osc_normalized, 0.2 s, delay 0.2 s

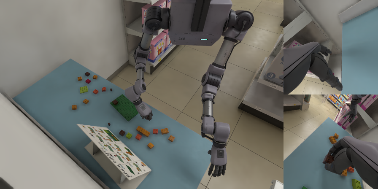R 326 -245 51, 2 3 -100, 57 82 3, 26, tips 15 26 124, 22 66 125, 5 66 125, -12 43 56, -28 40 51. L 621 141 103, 0 0 -100, -100 0 0, 96, tips 15 12 123, 26 -105 124, 5 -106 125, -16 -106 122, -40 -102 103. Base. Camera 963 -163 1121, -61 -10 -79, -12 99 -4

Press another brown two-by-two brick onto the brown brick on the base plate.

[-0.106, -0.238, 0.014, 0.002, -0.005, 0.335, 0.78, -0.006, -0.009, 0.003, 0.000, 0.000, 0.000, 0.000, 0.000, 0.000, 0.000, 0.000, 0.000, 0.000, 0.000, 0.000, 0.000, 0.000, 0.000, 0.000, 0.000, 0.000, -1.00, 0.000, 0.000, 0.000, 0.000, 0.000, 0.000, 0.000, 0.000, 0.000, 0.000, 0.000, 0.000, 0.000, 0.000, 0.000, 0.000, 0.000, 0.000]
